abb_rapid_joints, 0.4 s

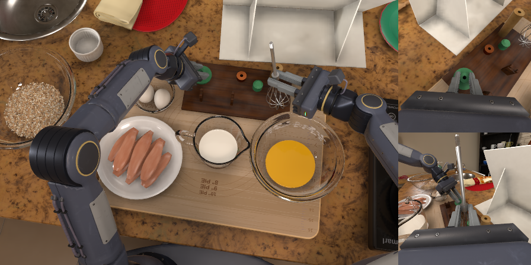R joints 37 36 43 94 46 41 71, 576 -98 1063, 40 88 -24, 91 -41 1, 17. L joints -8 38 -4 83 17 37 119, 623 92 963, 39 -47 -79, -77 -64 0, 21. Torso joints 470. Base. Camera 119 3 1914, 33 7 -94, 14 -99 -2
T_ROB_R: MoveAbsJ [36.7,36.0,42.5,93.5,46.1,41.4,71.0], vmax, fine, tool0;
T_ROB_R: g_MoveTo 16.6;
T_ROB_L: MoveAbsJ [-7.9,37.5,-3.9,82.7,17.1,36.7,119.4], vmax, fine, tool0;
T_ROB_L: g_MoveTo 20.8;
Set_torso [470.1];
Set_base [0.0,0.0,0.0];

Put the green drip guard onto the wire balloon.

T_ROB_R: g_MoveTo 0.0;
T_ROB_L: MoveAbsJ [-9.4,32.8,-4.8,78.2,16.9,46.3,122.0], vmax, fine, tool0;
T_ROB_L: g_MoveTo 0.3;
